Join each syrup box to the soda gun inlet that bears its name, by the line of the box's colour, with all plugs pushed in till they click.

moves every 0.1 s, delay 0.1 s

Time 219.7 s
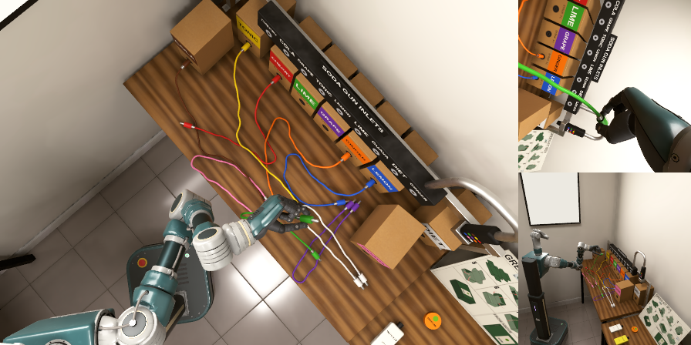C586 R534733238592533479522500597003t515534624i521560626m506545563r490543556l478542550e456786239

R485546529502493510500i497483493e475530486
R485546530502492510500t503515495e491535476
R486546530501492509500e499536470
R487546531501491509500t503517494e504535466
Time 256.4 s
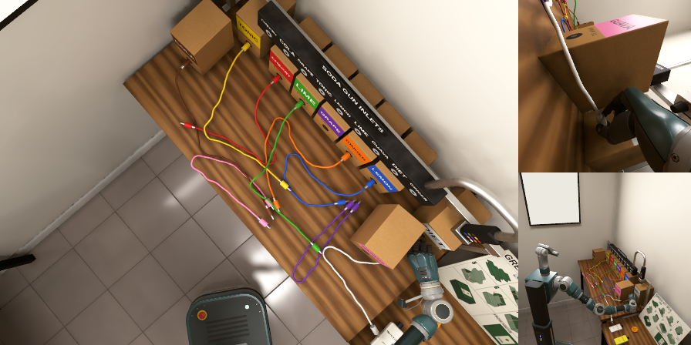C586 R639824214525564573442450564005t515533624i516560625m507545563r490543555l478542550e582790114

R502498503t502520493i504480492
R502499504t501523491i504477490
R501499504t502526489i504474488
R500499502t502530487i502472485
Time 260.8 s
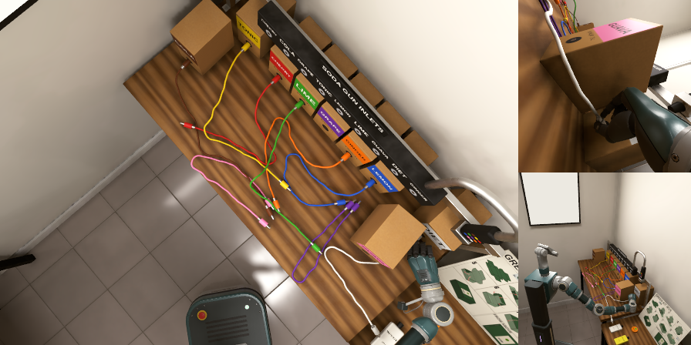C586 R639823213524564573442450564003t521534624i516561625m507543573r490540565l479540559e582790113

R504500505t496506498i501491497r500501499
R501501503t501505498r500501498
R500503501m500500499
R500503500t503503500i501495499
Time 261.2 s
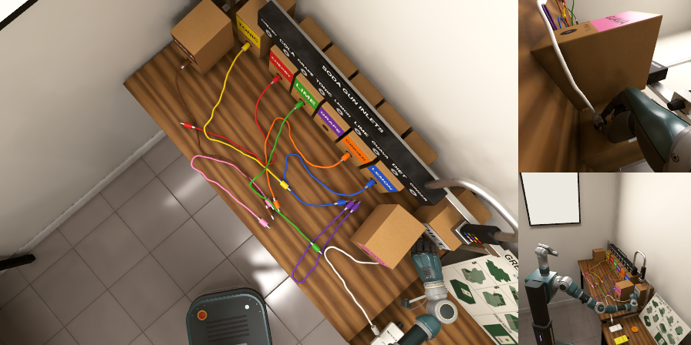C586 R641822215525564573442450564000t514536623i516558624m507543571r490541563l478540557e583788117

Rt502503500
R499502500
R499502500
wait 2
Rt500501500i500497499
R498502499t499500500i500499500
Rt500499500i500501500
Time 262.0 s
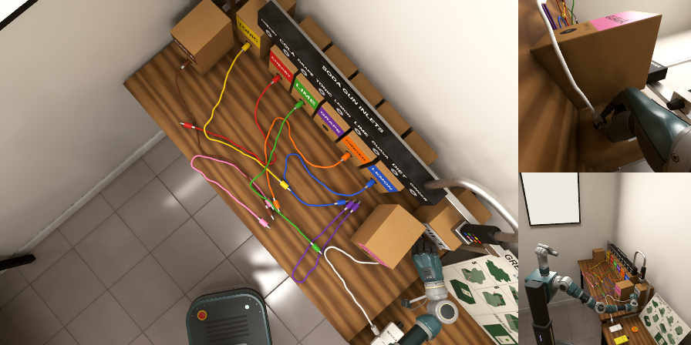C586 R642822215525564573442450564000t515537624i516559625m507544571r490541562l478540557e583788117

R497501498t500498500i500502500
R497493494t501497500i500502500e503497491
R494483489t501497500i500502500e504497480
R484473485t501492500i500506500m500500501r500500501l500500501e502500466
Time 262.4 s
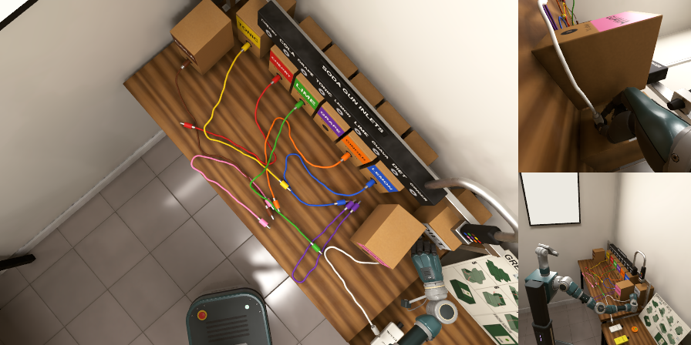C586 R641821214525564573442450564003t514534624i516562625m507544571r490541562l478540557e584788112

R473472483t500492501i499506500m500500502r500500502l500500502e498504459
R472476486e497503466
R479484491m500500502r500500502e498501479
R489492496l501500501
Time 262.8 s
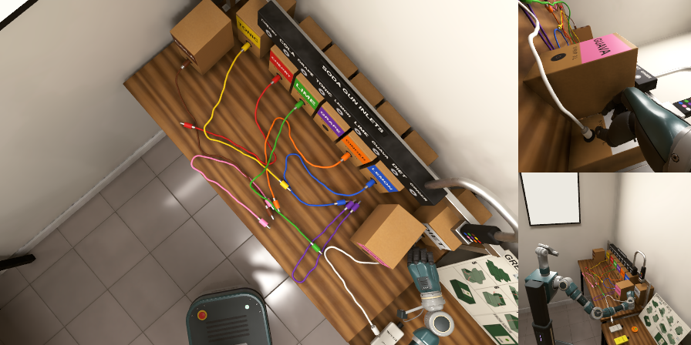C586 R633812208525564573442450564014t515527624i515567625m507543572r490541564l478539558e583789099

Rm499500502
Rr500499501
hold
R498499499
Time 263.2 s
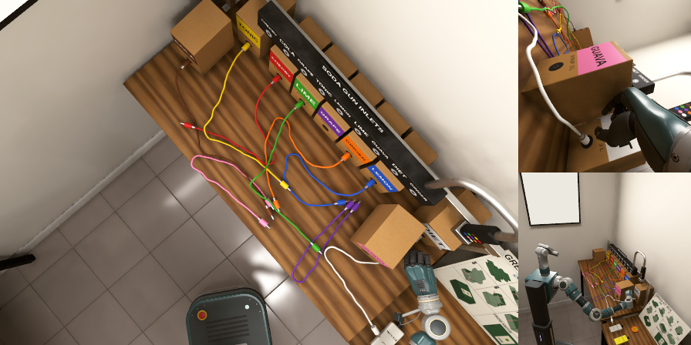C586 R631810208525564573442450564015t514526625i515568625m506543574r490540566l479539559e582789096

hold
hold
hold
R503509502501502499500t501504499i500498499
R507518505502505498500t501513497i501489497m500500498r500500498l500500499
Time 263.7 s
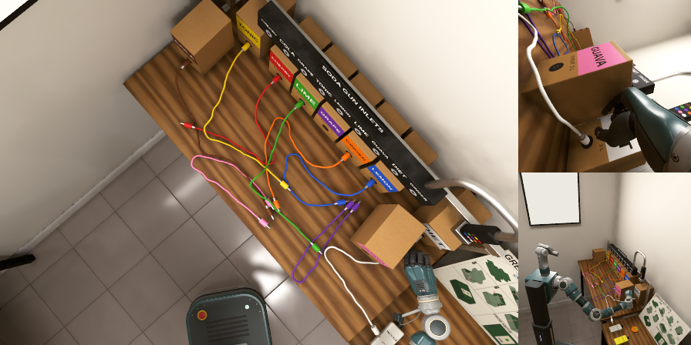C586 R631811208526563573442450564014t515526624i515568625m506543574r490540566l479539559e582790097

R509525507503506497500t500503500i500498500m501500500r499500500l500499500
R509524507503505497500t501512497i501489498m500500498r500501499l500500499
R506522505501503498500t500494502i499504502m500500501r500500501l500500501
R503517503t500494501
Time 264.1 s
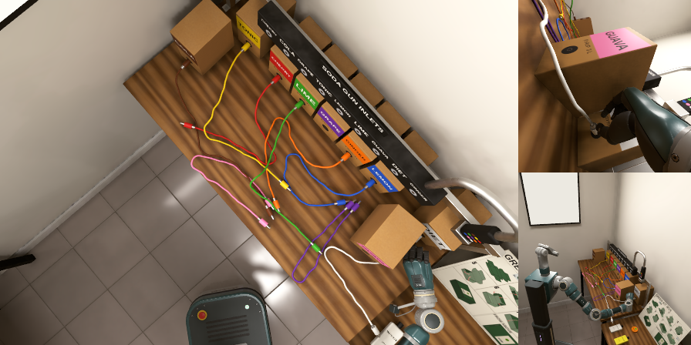C586 R636821210533560573445450566000t516536623i516559624m506543573r490540565l479539559e578795103

R500510501
hold
hold
hold
R499498498t500506500i501494500
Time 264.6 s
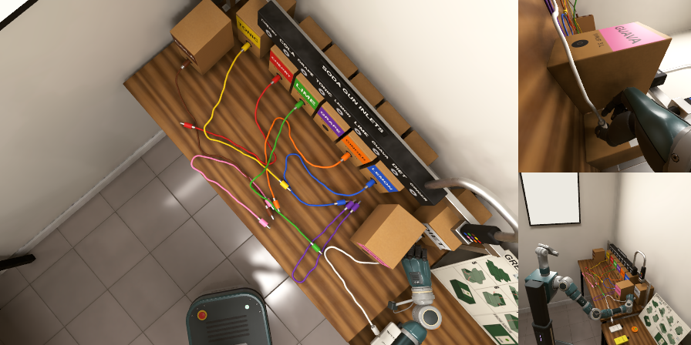C586 R636824211533560573445450567011t515528624i515565626m506543574r490540566l479539560e578796104

Rt500505500
R499498498t500505500i501494500
Rt500504500i500495500
Rt500504500
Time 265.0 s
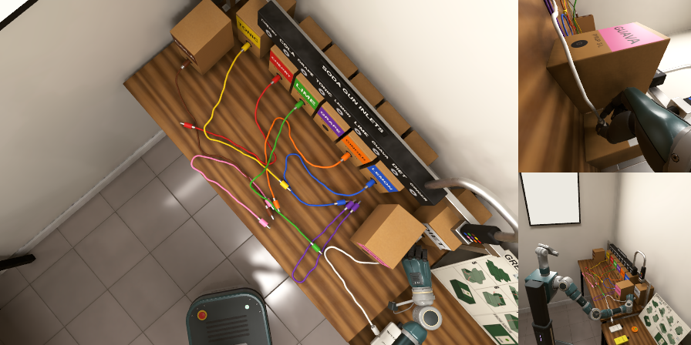C586 R636823210533560573445450567003t515533624i516559626m506543574r490540566l479539560e578796104

R499499500t500500499i500497499
R502498502t501506498i502491497m500500499r500500499l500500499
R506497505t499502500i500498499m500501500r500501500l501500500
R510498505t500506499i501492498m500500499l500500499
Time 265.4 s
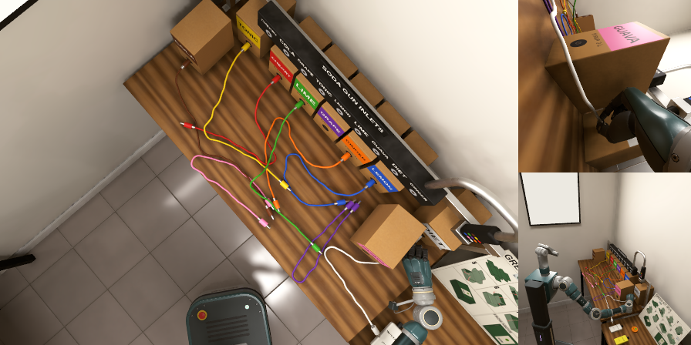C586 R637823211533560573445450567000t515537624i516556625m506544574r490540565l479539559e578795106

R511499505t501517493i503482492m500500497r500501498l500500498
R511498506t500511496i502487495r500500497
R511499507t500505498i501493498m500500497l500500497
R510501508t499505499i501493498m500500497r500500497
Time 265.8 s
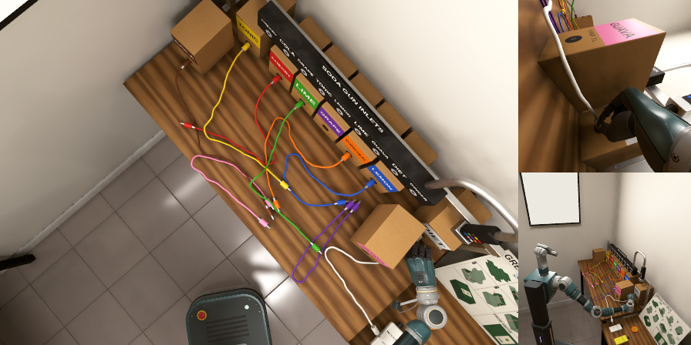C586 R640821212533560573444450566000t517541622i517553624m506544571r490541563l479539557e580793110

R505505507500501500500t499501500i501496499l500501498
R501505502m500500499
Rl501500500
Ri501494498
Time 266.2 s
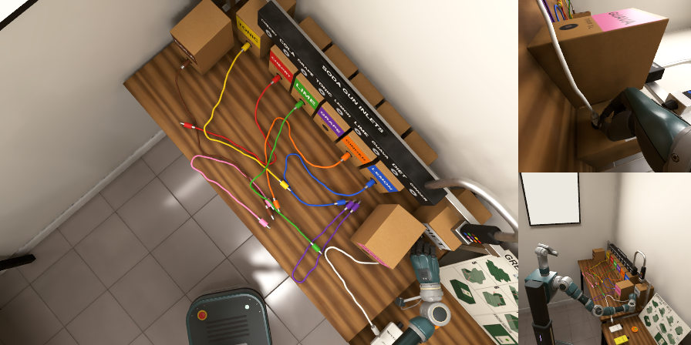C586 R642821214533560573445449566000t516541623i517554625m506544569r490541561l478540555e580793112

R500504499t500503499i501492497m500500499r499501499l500500499
Rt500504499i501491497m500500498r499501498l500501498
Rt500503499i501492497m500500497r500500497
Rt500501500i501494498r500501498l500501498
R499504500
Rt500500499i501495498
Rt500499500i501497499l500500501
R498504499t500493501i500504500m500500502r500500502l501498502
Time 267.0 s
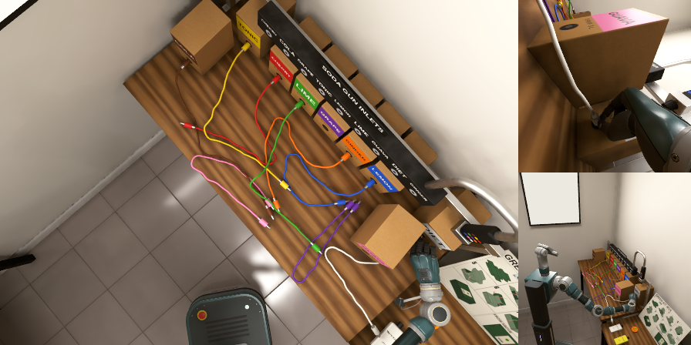C586 R642821214533560573445449566000t515541622i516554625m506544566r490542558l478541553e580793112

Rt500487502i499511501m500498504r500497504l500499503
Rt500486501i499513500m500500507r500499504l501499505
R497497497i499513500e503496496
R496486491i499509499r500500502l501499504e505494486
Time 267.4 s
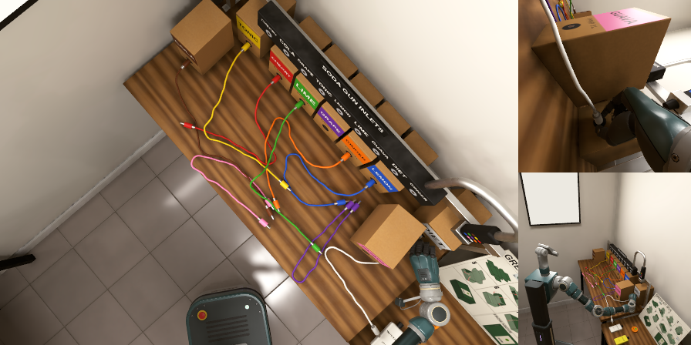C586 R642823214533560573445450567011t515528624i516565625m506543571r490541562l479540557e580793111

R489475486i499503500m500500502r500500502l500500502e504496474
R477472483i500499500r500500502l500500501
R470475485r500500502
R474481489
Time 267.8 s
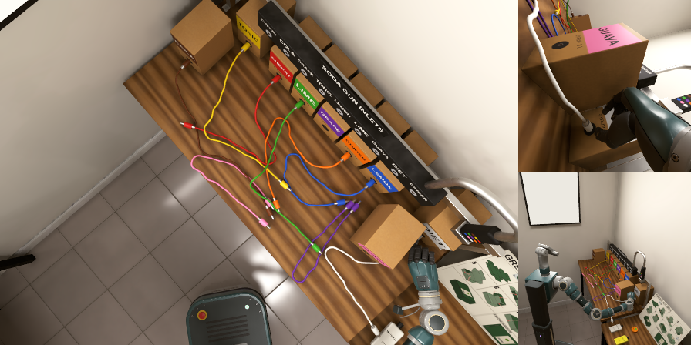C586 R634813208533560573445450567016t515525624i515569625m506543574r490541565l479539559e580792097

R484488494
R493495498
R497499499
hold
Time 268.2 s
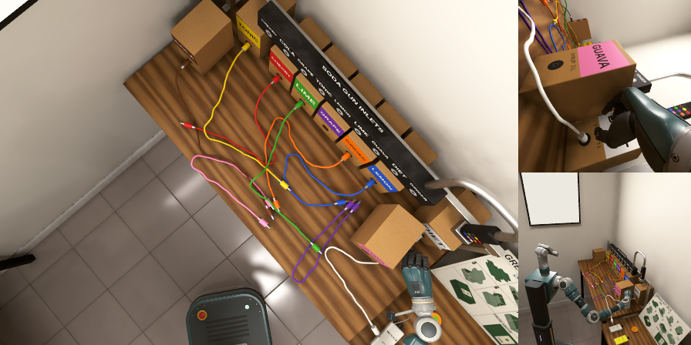C586 R630810207533560573445450567016t515525624i515569625m506543574r490541566l479539559e579792093

hold
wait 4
R503508504t500501500i500499500
R508517507t500502500i500498500
R512524510t501515496i502485496m500500498r500500498l500500498
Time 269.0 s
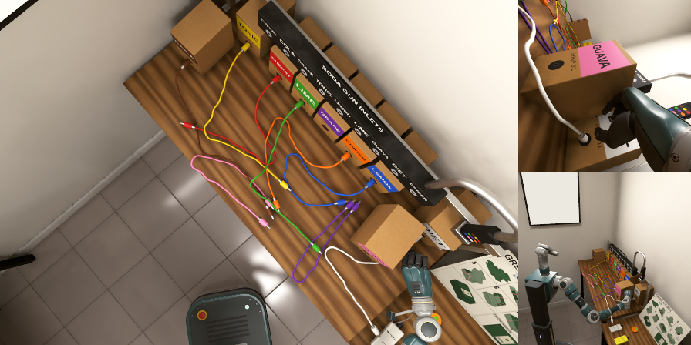C586 R631812208533560573445450567015t515526624i515569625m506543574r490541566l479539559e579794096

R511525509t500502500i500497500m500501500r500500501l501500500
R507523506t501510498i501490498m500500499r500500499l500500499e499503521
R503518503t499494502i498506502m500500501r500500501l500500501
R501509501t501507498i501493498m500500499r500500499l500500499
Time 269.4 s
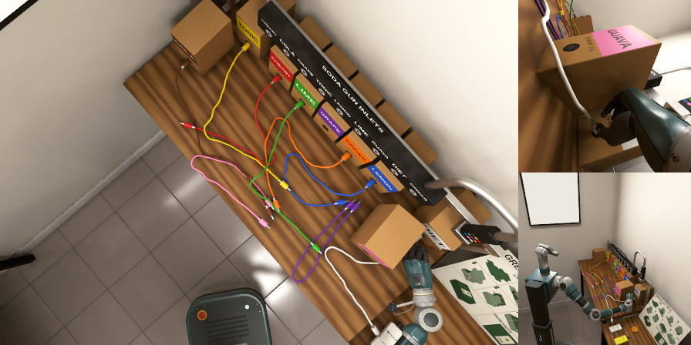C586 R636822211533560573445450567002t516534622i516559624m507544573r490540565l479539559e578796103

R499503500t499493502i499506502m500500501r500500501l500500501
hold
Rt499493502
hold
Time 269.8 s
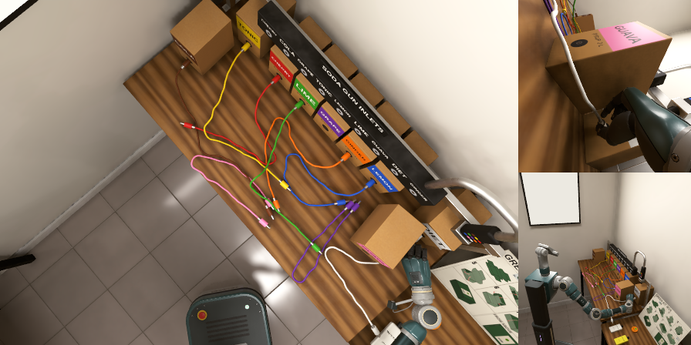C586 R636824211533560573445450567010t515529624i515564625m507544574r490540566l478539560e578796104

Rt500506500i500495500
R500498498i500494500
Rt500506500i500494500
Rt500505500i501495500
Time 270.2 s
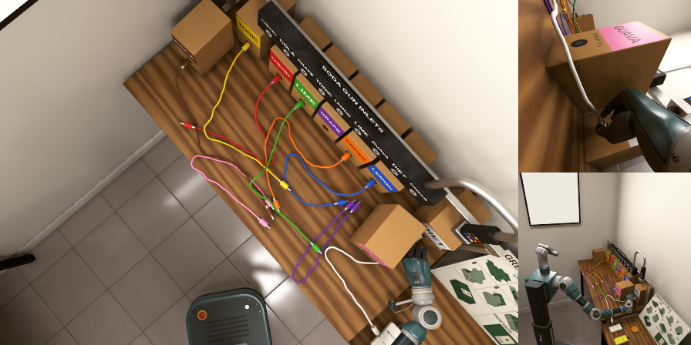C586 R636823211533560573445450567004t515533624i515560626m507544574r490540566l478539560e578796104

Rt500504499i501494499
Rt501516494i503483493m500500498r500500498l501500498
R501499500t500501500i500499500m499500500r500499500l501500500
R504498502i500498499
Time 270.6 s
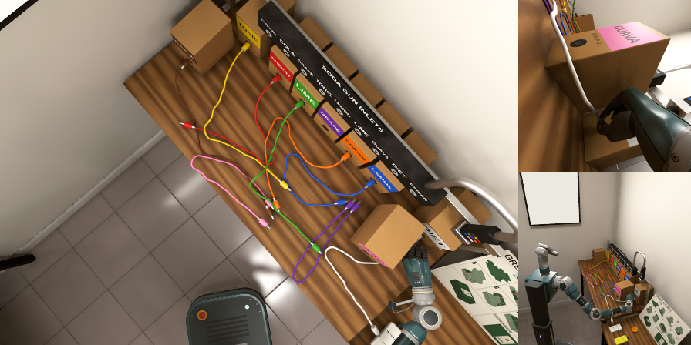C586 R636823211533560573445450567000t515538623i516556625m507544573r490540565l479539559e578796104

R508498504t501504499i501493498m500500499r500500499l500500499
R511499505m500500498
R511499504t500506498i501493498m500500497r500501498l500500498
R511499506m500500497r500501498l500500498
